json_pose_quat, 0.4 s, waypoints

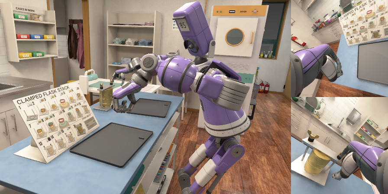R 597 -423 191, 26 -10 -96, 90 -33 27, 40, tips 15 9 124, 13 85 125, 7 43 74, -10 40 66. L 467 392 244, 0 0 -100, -98 -21 0, 0, tips 17 -39 106, 19 -51 108, 7 -43 68, -10 -41 61. Base. Camera 386 1146 536, -1 -96 -28, -100 0 4
{"right": {"position": [0.597, -0.423, 0.191], "rotation": [0.114, 0.810, 0.569, 0.079], "gripper": 0.040, "thumb": [0.015, 0.009, 0.124], "index": [0.013, 0.085, 0.125], "middle": [0.007, 0.043, 0.074], "ring": [-0.010, 0.040, 0.066]}, "left": {"position": [0.467, 0.392, 0.244], "rotation": [0.000, -0.777, 0.629, 0.001], "gripper": 0.000, "thumb": [0.017, -0.039, 0.106], "index": [0.019, -0.051, 0.108], "middle": [0.007, -0.043, 0.068], "ring": [-0.010, -0.041, 0.061]}, "base": [0.000, 0.000, 0.000]}

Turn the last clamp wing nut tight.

{"right": {"position": [0.632, -0.428, 0.191], "rotation": [0.112, 0.808, 0.573, 0.078], "gripper": 0.039, "index": [0.015, 0.083, 0.125], "middle": [0.007, 0.043, 0.073], "ring": [-0.010, 0.041, 0.066]}, "left": {"position": [0.468, 0.393, 0.244], "thumb": [0.017, -0.042, 0.105], "index": [0.020, -0.049, 0.106], "middle": [0.007, -0.043, 0.070], "ring": [-0.010, -0.040, 0.061]}}
